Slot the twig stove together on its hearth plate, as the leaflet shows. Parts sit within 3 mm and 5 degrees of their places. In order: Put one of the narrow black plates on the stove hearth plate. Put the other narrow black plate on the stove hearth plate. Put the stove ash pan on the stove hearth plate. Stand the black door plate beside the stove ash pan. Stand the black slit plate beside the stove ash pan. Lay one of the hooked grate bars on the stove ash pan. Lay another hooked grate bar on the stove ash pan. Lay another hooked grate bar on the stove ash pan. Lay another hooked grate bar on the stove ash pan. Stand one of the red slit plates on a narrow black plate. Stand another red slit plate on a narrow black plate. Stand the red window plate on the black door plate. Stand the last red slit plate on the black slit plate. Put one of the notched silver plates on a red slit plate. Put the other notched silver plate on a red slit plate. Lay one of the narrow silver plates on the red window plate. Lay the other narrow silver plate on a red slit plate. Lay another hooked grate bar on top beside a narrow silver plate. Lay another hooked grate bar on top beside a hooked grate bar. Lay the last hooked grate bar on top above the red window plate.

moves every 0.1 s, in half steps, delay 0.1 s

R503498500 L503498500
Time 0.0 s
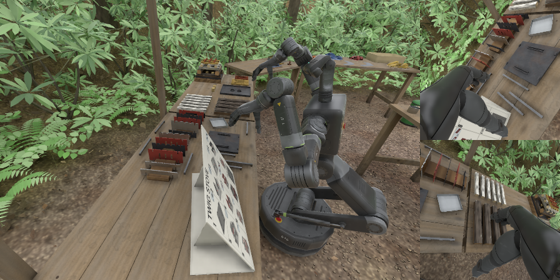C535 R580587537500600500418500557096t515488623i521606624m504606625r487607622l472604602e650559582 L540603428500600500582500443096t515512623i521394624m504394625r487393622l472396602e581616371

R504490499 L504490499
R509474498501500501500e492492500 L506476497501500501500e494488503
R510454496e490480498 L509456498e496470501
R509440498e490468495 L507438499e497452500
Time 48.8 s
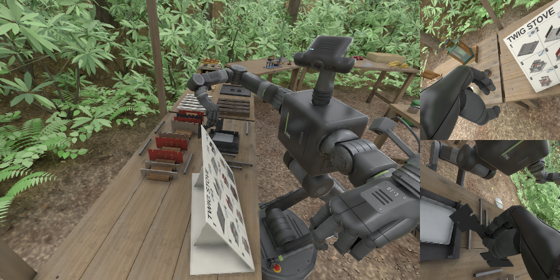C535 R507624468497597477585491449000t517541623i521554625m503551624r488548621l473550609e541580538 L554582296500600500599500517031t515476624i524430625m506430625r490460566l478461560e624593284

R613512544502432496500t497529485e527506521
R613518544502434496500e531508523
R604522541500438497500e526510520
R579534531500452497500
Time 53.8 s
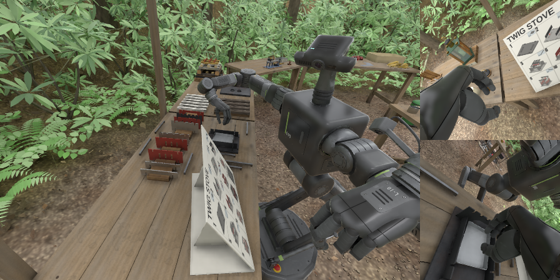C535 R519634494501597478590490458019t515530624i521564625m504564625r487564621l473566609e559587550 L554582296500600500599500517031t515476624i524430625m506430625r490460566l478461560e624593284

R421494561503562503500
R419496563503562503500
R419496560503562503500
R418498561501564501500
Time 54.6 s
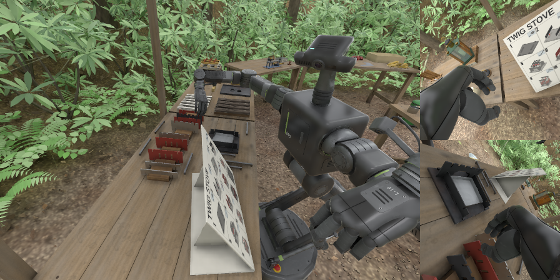C535 R487633518483598486529491405020t515529624i521564625m504564625r487565621l473567609e560588551 L554582296500600500599500517031t515476624i524430625m506430625r490460566l478461560e624593284

R427502553504558502500
R437504544501546501500
R453504532501536501500
R472504517501520501500
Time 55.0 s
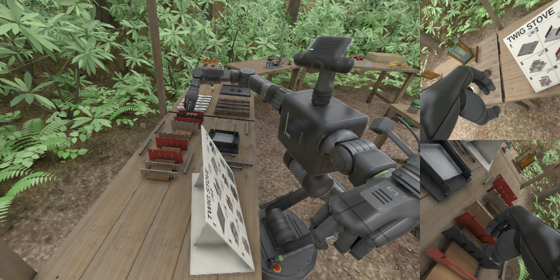C535 R472634529479598495489493401020t515529624i521564625m504564625r487565621l473567609e556587549 L554582296500600500599500517031t515476624i524430625m506430625r490460566l478461560e624593284

hold
hold
hold
hold
hold
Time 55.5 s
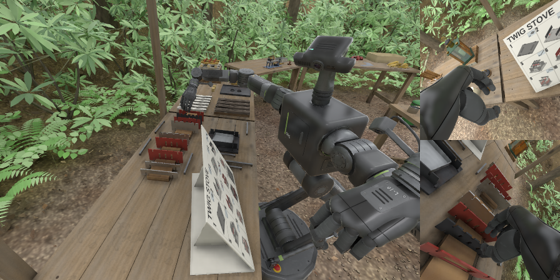C535 R469634531478598497483493402020t515529624i521564625m504564625r487565621l473567609e556587549 L554582296500600500599500517031t515476624i524430625m506430625r490460566l478461560e624593284

hold
R500498497
hold
hold
R501498499
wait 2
R501516501t500505500i500495500m500495500r500496500l500495500
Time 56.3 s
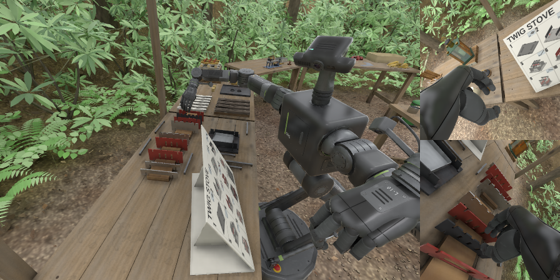C535 R470634531478598497483493402020t515529624i521564625m504564625r487565621l473567609e556587549 L554582296500600500599500517031t515476624i524430625m506430625r490460566l478461560e624593284

R503536503
R504548502i500495500m500495500r500495500
R503544500t500504500i500495500m500495500r500495500l500495500
R500534500i500495500m500495500r500495500
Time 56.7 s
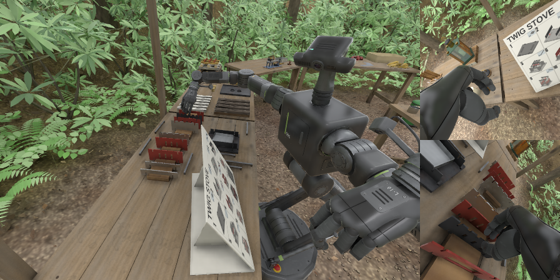C535 R470640531478598497483493402011t515534624i521560625m504559625r487561621l472562609e556588549 L554582296500600500599500517031t515476624i524430625m506430625r490460566l478461560e624593284

R500524500t500504500i500495500m500495500r500495500l500495500
Rt500504500i500494500m500495500r500495500l500495500
Rt500504500i500495500m500496500r500495500l500495500
Rt500501500i500499500m500499500r500494500l500495500
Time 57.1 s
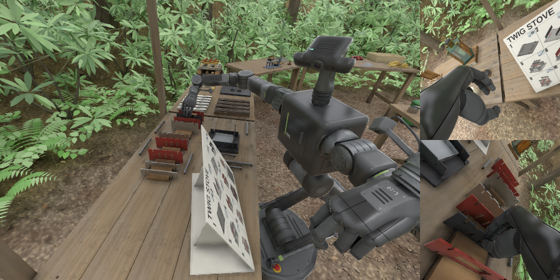C535 R470645531478598497483493402001t515537624i521554626m504554626r487555622l472556609e556590549 L554582296500600500599500517031t515476624i524430625m506430625r490460566l478461560e624593284

Rt501514495i500493497m500497498r500495500l500495500
R500500500t503527487i499487493m500494496r501496498
Rt505535481i498483491m501491495r501494497
R500496500i498483491
